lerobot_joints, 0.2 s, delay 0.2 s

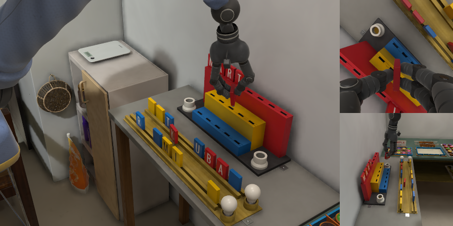R joints -15 136 3 113 -49 23 16, 676 -569 227, 19 -5 -98, -46 88 -14, 7, tips 0 -15 176, 15 15 178, -15 16 178. Torso joints 570. Camera -241 -1166 841, 61 57 -54, 68 -73 0
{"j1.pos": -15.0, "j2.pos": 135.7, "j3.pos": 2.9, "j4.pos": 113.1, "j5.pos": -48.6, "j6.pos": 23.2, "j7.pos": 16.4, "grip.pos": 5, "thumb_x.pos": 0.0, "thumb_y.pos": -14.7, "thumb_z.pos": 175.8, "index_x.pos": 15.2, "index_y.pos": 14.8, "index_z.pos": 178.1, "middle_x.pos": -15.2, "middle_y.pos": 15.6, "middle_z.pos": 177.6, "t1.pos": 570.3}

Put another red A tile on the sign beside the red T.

{"j1.pos": -20.5, "j2.pos": 140.3, "j3.pos": 4.9, "j4.pos": 108.6, "j5.pos": -40.7, "j6.pos": 19.8, "j7.pos": -21.6, "grip.pos": 0, "thumb_x.pos": 0.0, "thumb_y.pos": -8.2, "thumb_z.pos": 173.1, "index_x.pos": 15.2, "index_y.pos": 9.1, "index_z.pos": 175.5, "middle_x.pos": -15.2, "middle_y.pos": 9.9, "middle_z.pos": 175.6, "t1.pos": 569.7}
